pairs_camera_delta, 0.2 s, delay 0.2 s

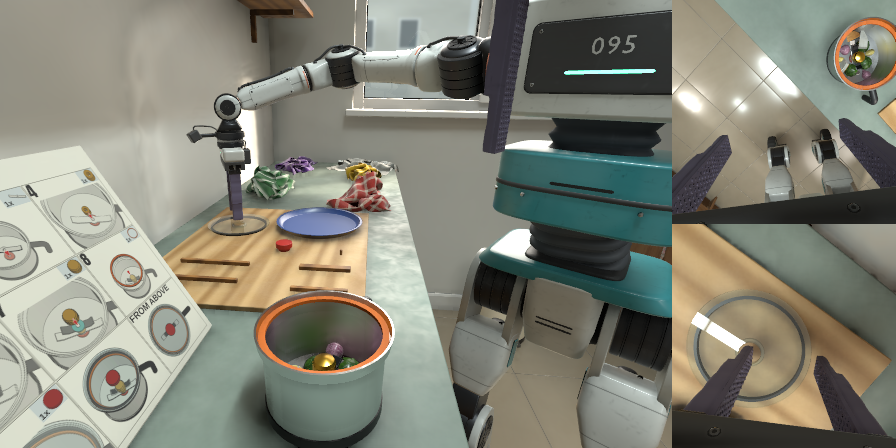R -262 -36 969, -1 94 34, -35 -32 88, 73. L 184 -55 262, -1 94 33, -75 -23 62, 128. Base. Camera 334, 1 -94 -33

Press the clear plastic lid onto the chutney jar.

R: position x=+0 y=-5 z=-1 | base forward=+0 left=+0 turn_left=+0.0
